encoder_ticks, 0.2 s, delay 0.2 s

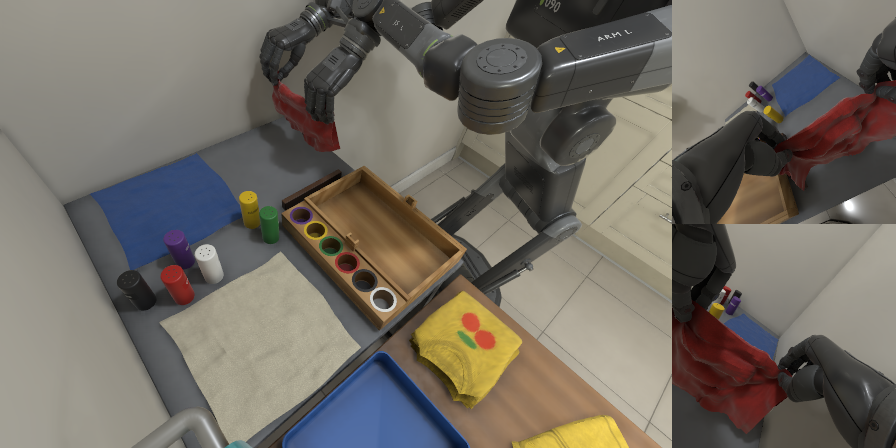R joints 14 33 -5 101 49 -51 -15, 538 -276 167, 37 16 -91, 84 36 40, 0, tips 15 49 120, 22 59 125, 4 57 124, -12 54 122, -28 56 109. L joints 71 -8 -88 75 34 -97 103, 476 -125 169, 2 -3 -100, -93 -37 0, 0, tips 17 -47 122, 17 -60 127, 4 -52 124, -13 -49 122, -27 -51 109. Torso joints 397. Base. Camera 675 500 608, -25 -57 -78, -95 30 8
2205,2420,1991,3202,2602,1469,1883,0,15,49,120,22,59,125,4,57,124,-12,54,122,-28,56,109,2852,1952,1047,2900,2431,942,3223,0,17,-47,122,17,-60,127,4,-52,124,-13,-49,122,-27,-51,109,397,0,0,2048

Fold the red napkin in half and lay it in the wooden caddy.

2187,2428,2001,3217,2609,1472,1883,0,19,69,109,20,43,119,4,50,121,-12,54,122,-28,56,109,2843,1952,1043,2911,2424,939,3235,0,19,-71,109,20,-36,117,5,-46,121,-13,-50,122,-27,-51,109,397,0,0,2048
